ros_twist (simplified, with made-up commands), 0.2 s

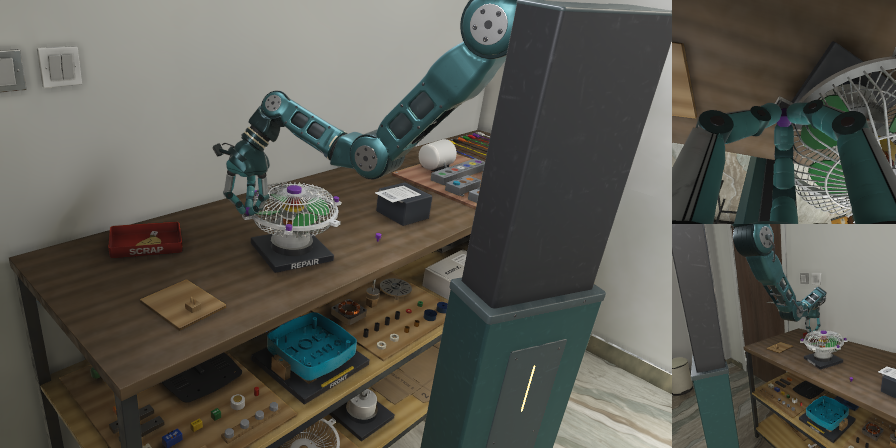R 466 318 966, 0 1 -100, 10 -100 -1, 8, tips 0 -12 151, 10 6 151, -11 6 152. Base. Camera -718 627 1530, 82 -37 -44, -38 -92 7

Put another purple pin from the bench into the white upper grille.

twist: {linear: {x: 0.003, y: 0.002, z: -0.033}, angular: {x: 0.00, y: 0.00, z: 0.00}}
gripper: {position: 0.008}
thumb: {thumb_x: 0.000, thumb_y: 0.000, thumb_z: 0.000}
index: {index_x: 0.000, index_y: 0.000, index_z: 0.000}
middle: {middle_x: 0.000, middle_y: 0.000, middle_z: 0.000}
cmd_vel: {linear: {x: 0.000, y: 0.000}, angular: {z: 0.00}}
